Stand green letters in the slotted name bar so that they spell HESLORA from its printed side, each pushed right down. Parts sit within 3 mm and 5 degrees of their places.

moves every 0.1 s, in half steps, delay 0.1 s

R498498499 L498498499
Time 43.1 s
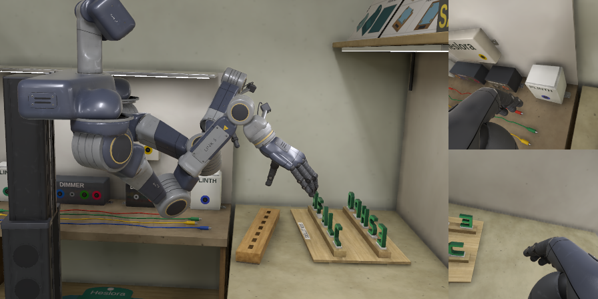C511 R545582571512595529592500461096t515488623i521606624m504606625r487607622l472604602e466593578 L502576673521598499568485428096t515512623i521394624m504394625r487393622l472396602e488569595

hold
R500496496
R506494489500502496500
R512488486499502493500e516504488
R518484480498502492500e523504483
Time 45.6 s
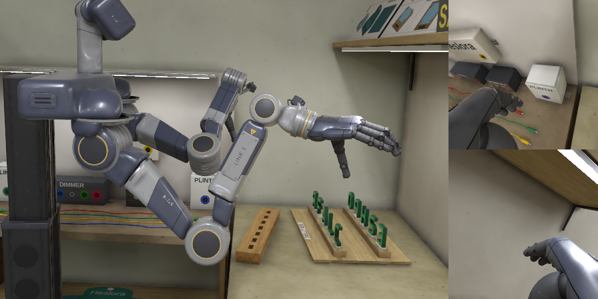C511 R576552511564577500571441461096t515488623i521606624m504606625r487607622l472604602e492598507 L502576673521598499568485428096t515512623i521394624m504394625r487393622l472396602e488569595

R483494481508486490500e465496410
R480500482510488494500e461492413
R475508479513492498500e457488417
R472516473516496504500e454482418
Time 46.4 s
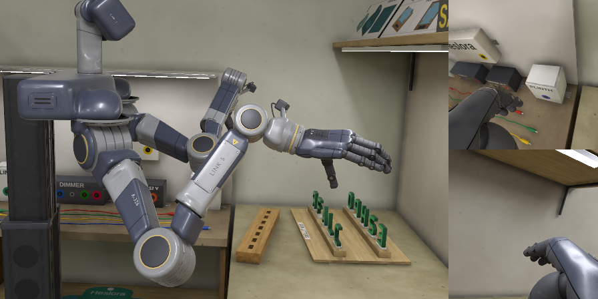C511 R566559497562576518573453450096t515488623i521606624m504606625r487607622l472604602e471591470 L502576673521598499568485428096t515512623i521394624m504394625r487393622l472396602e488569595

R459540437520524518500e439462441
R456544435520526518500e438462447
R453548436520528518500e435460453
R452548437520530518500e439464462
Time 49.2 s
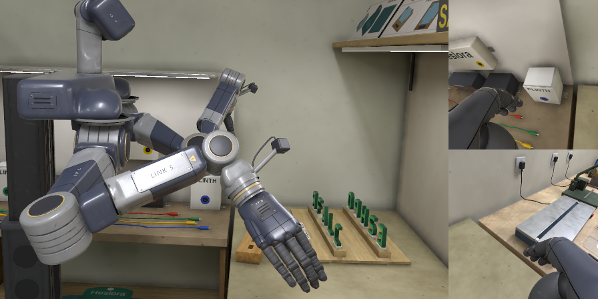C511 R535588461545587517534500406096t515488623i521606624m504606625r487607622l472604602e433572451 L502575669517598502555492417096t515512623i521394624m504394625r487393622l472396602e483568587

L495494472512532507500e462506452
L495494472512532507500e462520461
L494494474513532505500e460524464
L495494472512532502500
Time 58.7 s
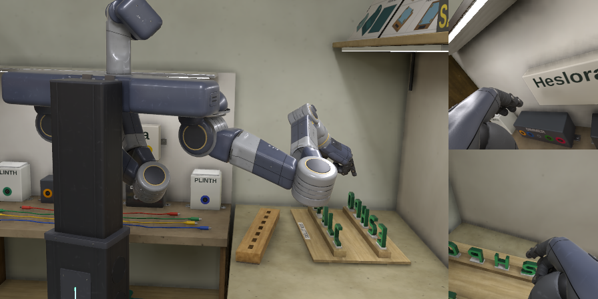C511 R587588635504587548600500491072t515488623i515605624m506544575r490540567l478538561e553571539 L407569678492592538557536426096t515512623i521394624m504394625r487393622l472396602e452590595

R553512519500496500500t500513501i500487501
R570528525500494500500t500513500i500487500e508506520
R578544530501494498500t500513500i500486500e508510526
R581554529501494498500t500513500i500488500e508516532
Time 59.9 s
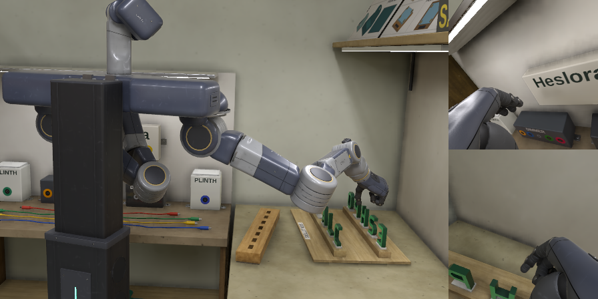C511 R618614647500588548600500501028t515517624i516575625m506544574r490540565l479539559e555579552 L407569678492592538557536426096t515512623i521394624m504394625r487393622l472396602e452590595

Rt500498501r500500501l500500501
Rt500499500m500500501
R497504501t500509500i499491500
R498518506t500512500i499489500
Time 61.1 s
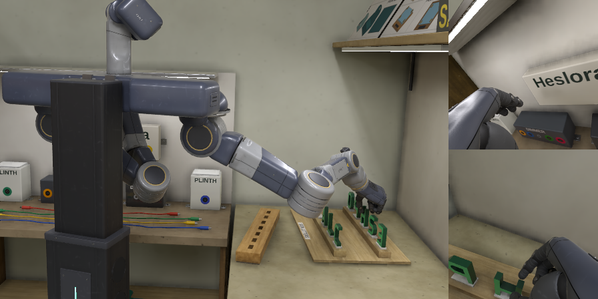C511 R618621649499588548600500501010t515529624i515565625m506543573r490540565l479539559e554583554 L407569678492592538557536426096t515512623i521394624m504394625r487393622l472396602e452590595

Rt500502500i500498500m500500501r500500501l500500501
Rt500503500i500497500r500500501
Rt500503501i500498501
Ri500497500m500501501
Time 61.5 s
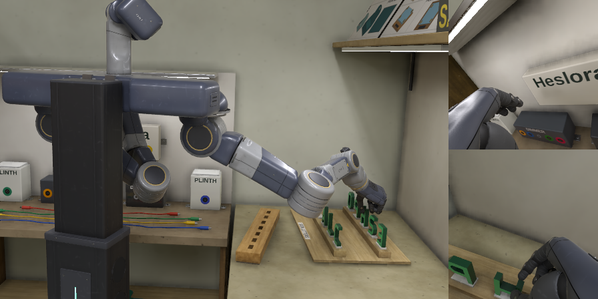C511 R618621649499588548600500501005t516533624i516562625m506543574r490540566l479539560e554583554 L407569678492592538557536426096t515512623i521394624m504394625r487393622l472396602e452590595

Rt499504500i500496500
Rt499506499i500495500
Rt500502499i500499500
Rt501506498i501496498m500500498r500500499l500500498
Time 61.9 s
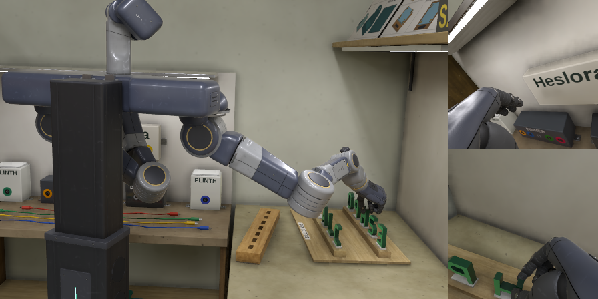C511 R618621649499588548600500501001t515536625i516559626m506544575r490540566l479539560e554583554 L407569678492592538557536426096t515512623i521394624m504394625r487393622l472396602e452590595

R496496499t501506498i501495498m500500497r500500497l501500497
R496486499t501507498i501494498m500500497
R498472499m500500497r500500497l501500497
R496462499m500500497r500500497e508480496
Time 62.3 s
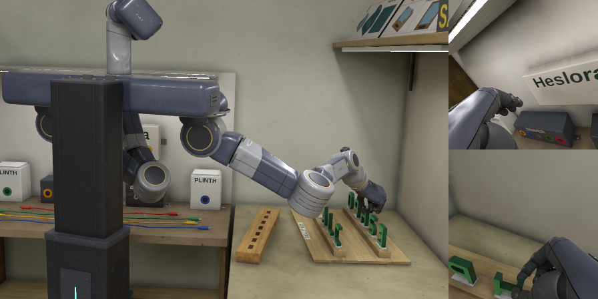C511 R618620649500588548600500501000t515536624i516559625m506544572r490540563l479539557e554582554 L407569678492592538557536426096t515512623i521394624m504394625r487393622l472396602e452590595

R494456500m500500497l500500498e510476497
R485440501500502500500e511472500
R469426508500504500500m500500497r500501498l500501499e512470502
R446426519500506500500e513472507
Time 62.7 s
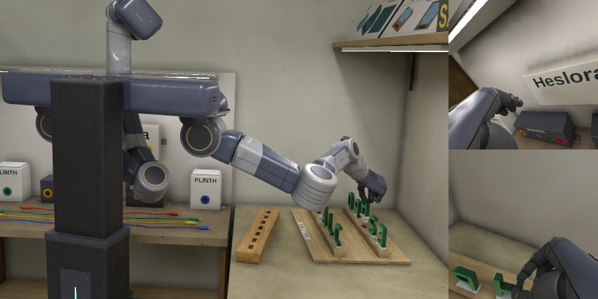C511 R616609649500587548600500500000t515536624i516559625m506544569r490540561l479539555e556576553 L407569678492592538557536426096t515512623i521394624m504394625r487393622l472396602e452590595

R424438528500508500500e512478515
R410456532500508500500r499501499l500501499e509486522
R405472534500508500500e508492531
R400484537500508500500e508498537
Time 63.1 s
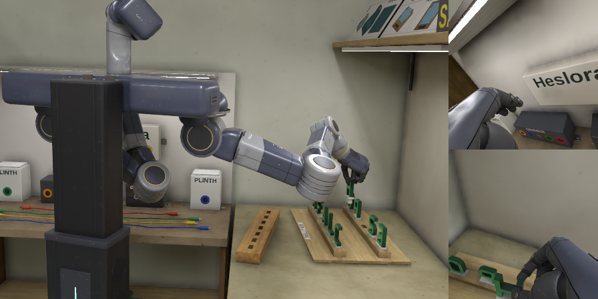C511 R603598655503587548600500495000t515536624i516559625m506544567r490541559l479540554e558573556 L407569678492592538557536426096t515512623i521394624m504394625r487393622l472396602e452589595

R398490536500508500500e508498550
R398494536500508500500e506500553
R399498538500506500500e504498565
R399504538500506500500e500502572
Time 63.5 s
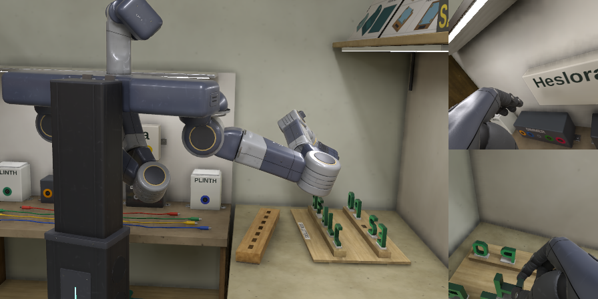C511 R578595664506587548599500488000t515536624i516559625m506544567r490541559l478541554e560572570 L407569678492592538557536426096t515512623i521394624m504394625r487393622l472396602e452590595

R400508537500508500500e495504579
R399514534499508502500e489506583
R401520535499508502500e482512585
R409534534500506500500e476516579
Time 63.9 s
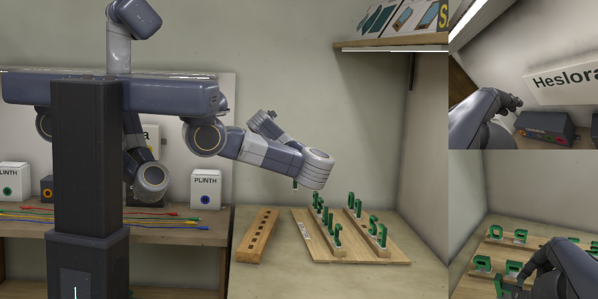C511 R557598672509587548598500482000t515536624i516559625m506544567r490541559l478541554e558574587 L407569678492592538557536426096t515512623i521394624m504394625r487393622l472396602e452590595

R422548527500506500500
R445552518500506500500
R467548509500504500500
R484542503
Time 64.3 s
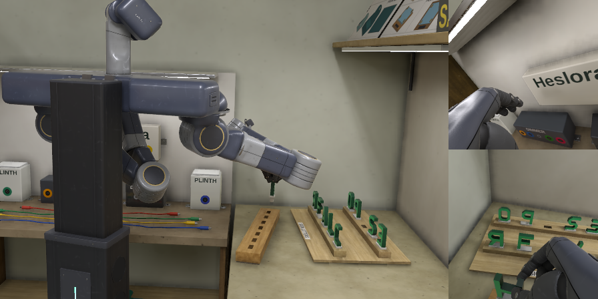C511 R543609678511587547597500477000t515536624i516559625m506544567r490541559l478541554e552580597 L407569678492592538557535426096t515512623i521394624m504394625r487393622l472396602e452590595

R494532500e494512498
R496518499e498502499
hold
hold
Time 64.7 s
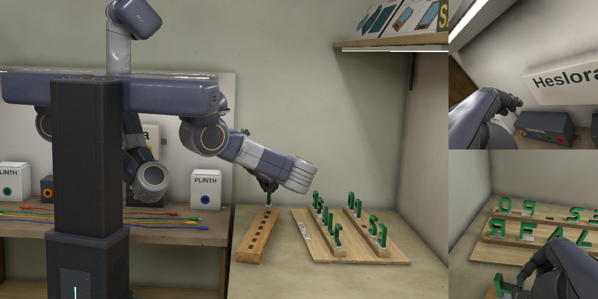C511 R542615678511587547597500477000t515536624i516559625m506544567r490541559l478541554e552582597 L407569678492592538557536426096t515512623i521394624m504394625r487393622l472396602e452590595

hold
R496500499505504498500
R496502499510508495500
R494504498512508496500
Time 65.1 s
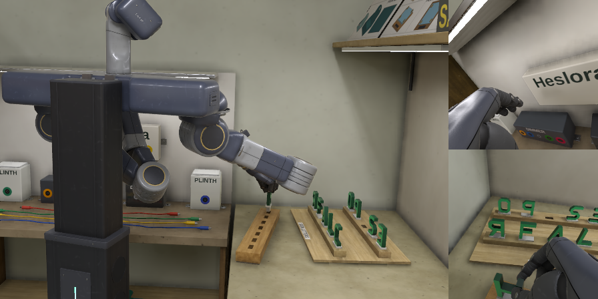C511 R541615678513586549597499475000t515536624i516559625m506544567r490541559l478541554e551582597 L407569678492592538557536426096t515512623i521394624m504394625r487393622l472396602e452590595

R494504498512508496500
R497506497
R496506499
R498508499t502506499
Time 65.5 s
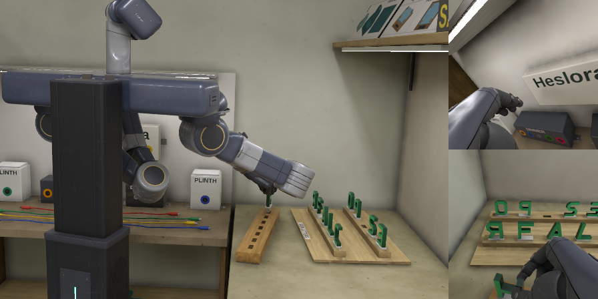C511 R541616678517582554596499471000t515536624i516559625m506544567r490541559l478541554e550585597 L407569678492592538557536426096t515512623i521394624m504394625r487393622l472396602e452590595

R498512499
hold
R497502497
hold
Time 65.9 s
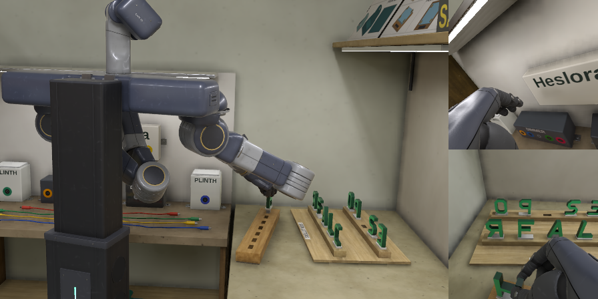C511 R541618678517582554596499471000t517536625i516559625m506544567r490541559l478541554e550586596 L407569678492592538557536426096t515512623i521394624m504394625r487393622l472396602e452590595

hold
R498500499t500504499i500496499
R498498499t500501500i500498500
Rt500499500i500501500
R498494499t500498500i500502500
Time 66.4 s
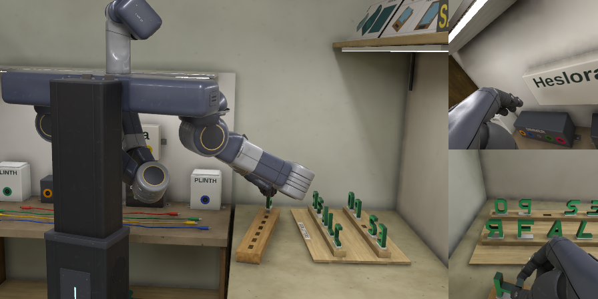C511 R541618678517582554596499471002t516536625i516560626m506544566r490541559l478541554e550586596 L407569678492592538557536426096t515512623i521394624m504394625r487393622l472396602e452590595

R498474499t501497500i500503500e506486508
R502456494498500499500t501496500i500504500e511476506
R526452475490498503500t500488500i500512500m500499503r500500502l500500502e521472482
R552458455481494506500t498486500i499512500m500499505l500500503e529470455
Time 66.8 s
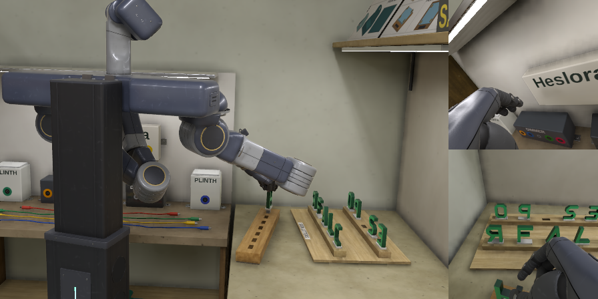C511 R544611676516584551596499471010t517530625i516565626m506544567r490541559l478541554e552581595 L407570678492592538557535426096t515512623i521394624m504394625r487393622l472396602e452590595

R570470442474492508500m500500505l501498505e532468439
R573482437472492507500t499495499m500500504r500500502l501498503e527470435
R576490436470492506500m500500503r500500502l501499503e522470438
R575492438468492508500r500500502e519468441
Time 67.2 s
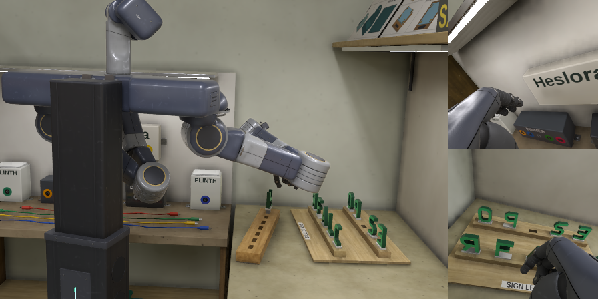C511 R560607662509594534597499477025t515519624i515574626m507543573r490541562l479539558e559575581 L407569678492592538557536426096t515512623i521394624m504394625r487393622l472396602e452590595

R575494438468492508500r500500502e515468446
R575496438468490506500r500500502e511468451
R575498438468490506500r500500502e508468458
R575498438469492504500e506470464
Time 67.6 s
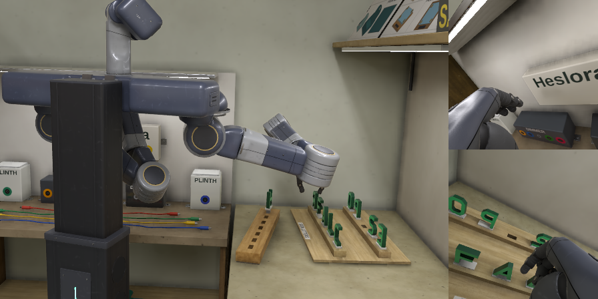C511 R577607648502599510599500484025t515519624i515574626m507543574r490541565l479539560e561568570 L407569678492592538557535426096t515512623i521394624m504394625r487393622l472396602e452590595

R573500437469492504500r500499501e504472470
R573502437469490504500e503472473
R575502440467490503500e503472480
R573502437468492501500e502476488
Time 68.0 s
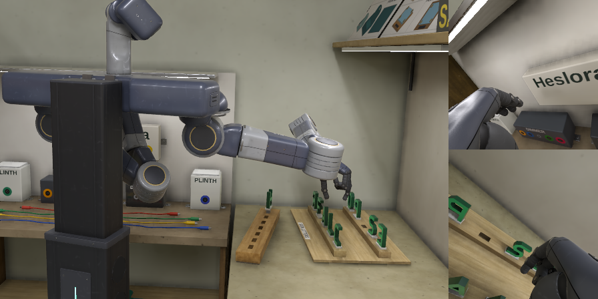C511 R594607633498599486600500491025t515519624i515574626m507543574r490540566l479539560e562561564 L407569678492592538557536426096t515512623i521394624m504394625r487393622l472396602e452590595

R573504437468490501500e501476490
R573506439470490502500e502476494
R570512440470492500500
R565516443473492499500
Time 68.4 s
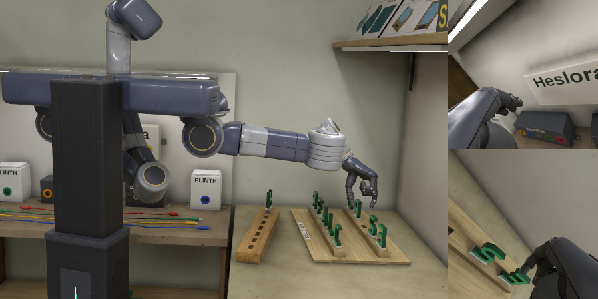C511 R610609619499593463600501498025t515519624i515574626m507543574r490540566l479539560e562557562 L407569678492592538557536426096t515512623i521394624m504394625r487393622l472396602e452590595

R550522456481494500500
R532526471492496499500
R511516487
R499504496499500497500
